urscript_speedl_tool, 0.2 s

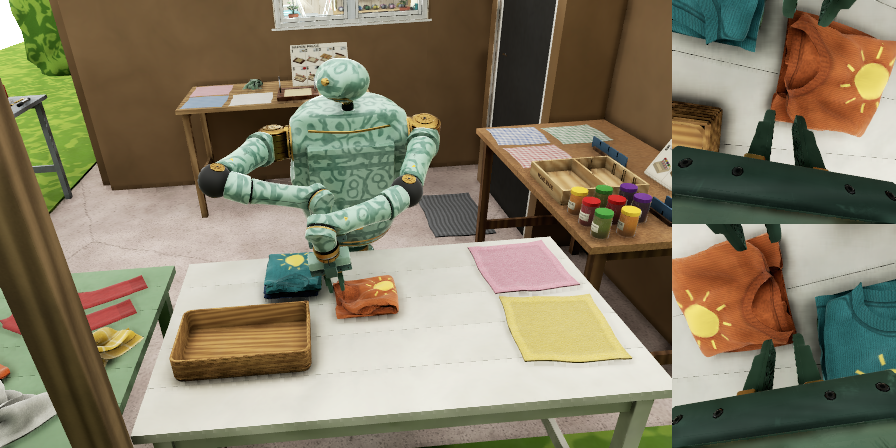R -51 843 1285, 16 98 -15, -99 15 -7, 22. L -42 841 1172, 13 98 16, 99 -14 5, 22. Base. Camera 1736, -2 48 88, 100 5 0

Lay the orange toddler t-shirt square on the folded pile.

speedl(in_tool([0.003, -0.030, 0.047, -0.09, 0.02, 0.03]), a=5) # right
rq_move(124) # right
speedl(in_tool([-0.023, 0.023, 0.041, 0.13, -0.02, -0.03]), a=5) # left
rq_move(126) # left
set_base([0.000, 0.000, 0.00])
